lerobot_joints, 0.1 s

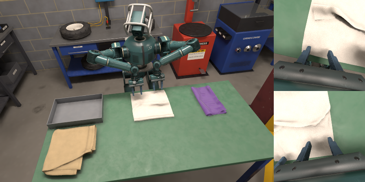R joints 122 34 -119 124 -90 66 89, 405 -110 886, 28 1 -96, -2 -100 -2, 52. L joints 118 25 -115 129 -97 68 101, 368 69 869, 32 -1 -95, -3 -100 0, 53. Torso joints 285. Base. Camera 1357 -256 1823, -72 11 -69, 19 98 -5
{"right_j1.pos": 121.7, "right_j2.pos": 33.7, "right_j3.pos": -118.7, "right_j4.pos": 124.4, "right_j5.pos": -90.1, "right_j6.pos": 65.7, "right_j7.pos": 88.6, "right_grip.pos": 48, "left_j1.pos": 117.7, "left_j2.pos": 25.5, "left_j3.pos": -115.1, "left_j4.pos": 129.2, "left_j5.pos": -97.0, "left_j6.pos": 68.0, "left_j7.pos": 101.4, "left_grip.pos": 48, "t1.pos": 285.2, "forward.pos": 0.0, "left.pos": 0.0, "turn_left.pos": 0.0}

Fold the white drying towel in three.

{"right_j1.pos": 120.8, "right_j2.pos": 31.9, "right_j3.pos": -117.4, "right_j4.pos": 119.2, "right_j5.pos": -86.4, "right_j6.pos": 66.7, "right_j7.pos": 84.9, "right_grip.pos": 53, "left_j1.pos": 117.4, "left_j2.pos": 24.2, "left_j3.pos": -114.3, "left_j4.pos": 127.8, "left_j5.pos": -95.7, "left_j6.pos": 68.0, "left_j7.pos": 100.6, "left_grip.pos": 53, "t1.pos": 285.2, "forward.pos": 0.1, "left.pos": 0.0, "turn_left.pos": 0.0}
